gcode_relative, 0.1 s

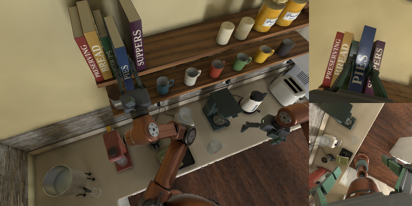R 559 -114 1640, 0 0 -100, 0 -100 0, 138. L 434 529 2025, 68 67 29, 71 -71 0, 33. Camera 101 239 2499, 43 21 -88, 42 -91 -1

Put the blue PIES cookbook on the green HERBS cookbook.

T2 G91 G1 X-11.9 Y-12.0 Z3.1 A0.0 B0.0 C0.0 S0.0
